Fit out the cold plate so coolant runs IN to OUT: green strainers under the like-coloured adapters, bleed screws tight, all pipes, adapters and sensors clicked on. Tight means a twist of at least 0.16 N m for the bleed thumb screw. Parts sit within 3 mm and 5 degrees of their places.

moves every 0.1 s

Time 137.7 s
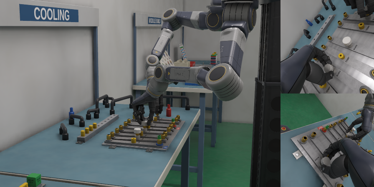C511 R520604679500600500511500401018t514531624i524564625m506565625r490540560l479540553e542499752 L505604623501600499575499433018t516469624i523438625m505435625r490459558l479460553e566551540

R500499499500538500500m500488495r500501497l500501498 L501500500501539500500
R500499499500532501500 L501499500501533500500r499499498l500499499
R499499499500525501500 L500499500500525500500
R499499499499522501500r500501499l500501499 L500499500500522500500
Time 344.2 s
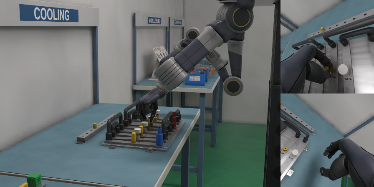C511 R533569698499600500404499527034t515523625i524571625m506572625r490540566l479539559e609575685 L508605637500600501597500525006t515465624i523447625m506440625r490458559l478459553e527548566

Lt498494499
Lt499495499r500500499
Lt500498500m500501500r500500499
L501501499500499500500t500501499i500499500m500499500r500500501
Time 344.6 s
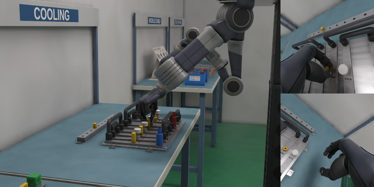C511 R533569698499600500404499527034t515523625i524571625m506572625r490540566l479539559e609575685 L508605637500600501597500525006t515465624i523447625m506440625r490458558l478459553e527548566

Lt500502499i500497500m500498500r500500501
L501499499500501500500t500503499i500496500m500496500
L500490498t500505500i500495500m500495500
L498483497t500507501i501487500m500495500r500500502l500501502
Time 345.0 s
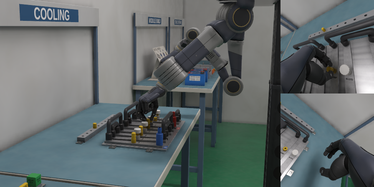C511 R533569698499600500404499527034t515523625i524571625m506572625r490540566l479539559e609575685 L508602637500600501597500524016t515469624i523442625m506435626r490458559l478459553e526547565

L492490496t500505501i500489500m500498500l500500503
L487502496t500502501i500493501l500502504
L490510497i500499500r500500502
L496513498t500499500l501501503
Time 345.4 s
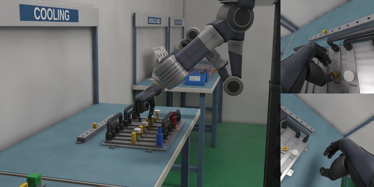C511 R533569698499600500404499527034t515523625i524571625m506572625r490540566l479539559e609575685 L504602636500600501597499524028t515476625i524434625m506433626r490458562l478461558e526546563

L499514498r500500502
L499511498t500495499r500500502e499500502
L498504497t501494500l500500501
L499497498t501494500r500501501
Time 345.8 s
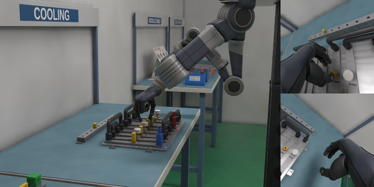C511 R533569699499600500404499527034t515523625i524571625m506572625r490540566l479539559e609575685 L504602636501600501597499524027t515476625i524434625m506433626r490458564l479461559e526546563

L507498501t501493500r500501501
L516501504
L515507503t500495499r500501501
L508512501t500500499r500501501
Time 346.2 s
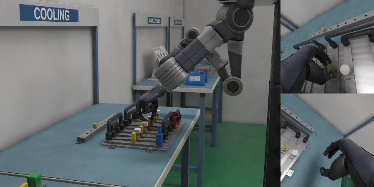C511 R533569698499600500404499527034t515523625i524571625m506572625r490540566l479539559e609576685 L509604637500600501597499524020t515469624i524434625m506433626r490460565l479461560e527548565

L502509500t500503500
hold
hold
hold
Lt500497500i500503500m500505500
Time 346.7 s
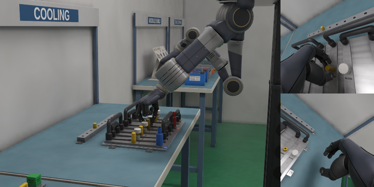C511 R533569698499600500404499527034t515523625i524571625m506572625r490540566l479539559e609575685 L508606637500600501597500524023t515472624i524434625m506433626r490460566l479461560e527548565

Lt500496500i500504500
Lt500496500i500504500m500506499
Lt500496500i500504500m500506499
Lt500496500i500504500m500505500
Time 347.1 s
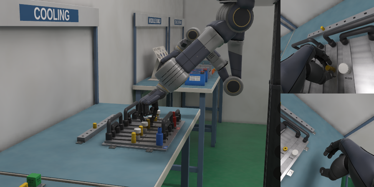C511 R533569698499600500404499527034t515523625i524571625m506572625r490540566l479539559e609575685 L509605637500600501597500524013t516467624i524438625m506440625r490460566l479461560e527548565

Li500504500m500499500
Lt499501500i500504500
Li500504500
Lt500499500i500501500
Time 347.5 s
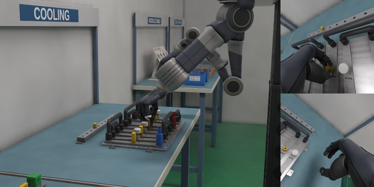C511 R533569698499600500404499527034t515523625i524571625m506572625r490540566l479539559e609575685 L509605637500600501597500524011t515467624i524443626m506439625r490460566l479461560e527548565

Lt500494499i499501499m500503499l500500499
Lt501492498i499502499m500504499r500500497l500500497
Ll501500497
L501499500t500493498i499504499r500500497
L501498500t500492497m500504498r500500497l501499498
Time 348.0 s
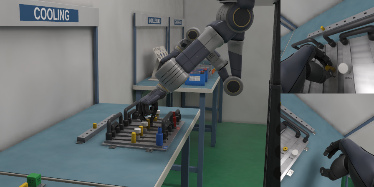C511 R533569698499600500404499527034t515523625i524571625m506572625r490540566l479539559e609575685 L509605637500600501597500524009t515465624i524442625m506440625r490460563l479461557e527548565

L501497500t500491497i499505498l500500498
L501497500m500505498r500500497l500500498
Lt501490497i499506498m500506498r500500497l500500498
Lt501488496l500499498
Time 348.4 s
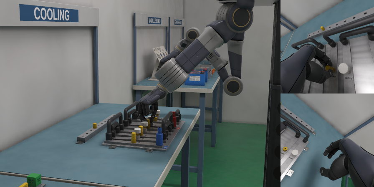C511 R533569698499600500404499527034t515523625i524571625m506572625r490540566l479539559e609575685 L509605637500600500597499524008t515465624i523443625m506440625r491460559l479460554e527548565

Lt501487496i499507498m500507497r500499498l500499498
L501497500t501490497i499505498m500505498
L501497500500499500500t500497499i500502499m500502499r500500501l500501500
Lt500501500i500499500m500499500l500501501
Lt500502500i500497500m500498500
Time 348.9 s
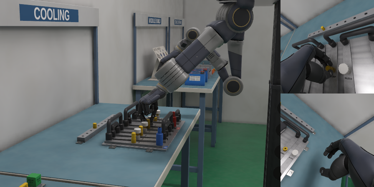C511 R533569698499600500404499527034t515523625i524571625m506572625r490540566l479539559e609575685 L509605637500600501597499525009t515466624i524443625m506439626r491460559l478460553e527549566

L501497500500501500500t500503500i500496500m500497500
L500490499500503500500t500504500i500495500m500496500e495493499
L497480499499505500500t500505500i500494500m500495500r500500502l500500503e491488496
L484473498499510500500t500504500i500495500m500497500r500500504e488480489
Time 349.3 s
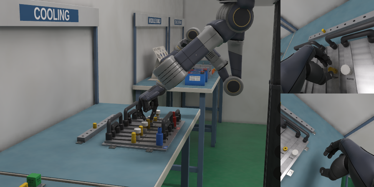C511 R533569698499600500404499527034t515523625i524571625m506572625r490540566l479539559e609575685 L508600637500600500598500521019t515470624i524437625m506435626r491460560l478460554e525546565

L469470497500515500500t500503500l501501503e488474481
L457476496500517500500r499499503l501501503e490472477
L451484496500518500500r499500502l500500502e493473478
L449492495500518500500r500500502l500500502e496476481
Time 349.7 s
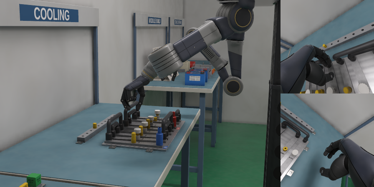C511 R533569698499600500404499527034t515523625i524571625m506572625r490540566l479539559e609576685 L490590635501600499600499497024t515472624i524434625m506433626r490460564l479461558e521534556

L448497495500518500500r500500502e497480486
L448503496501518501500e496484492
L448508496501518501500e495486497
L451515495500518500500
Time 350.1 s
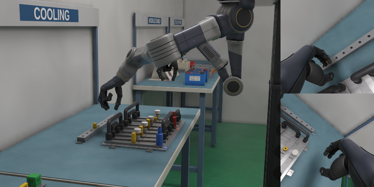C511 R533569698499600500404499527034t515523625i524571625m506572625r490540566l479539559e609576685 L467591634500600499595499469024t515473624i524434625m506433626r490460566l479461559e519526552

L457520496500517500500
L471522497501514501500
L485520499501509501500
L496513499500504501500
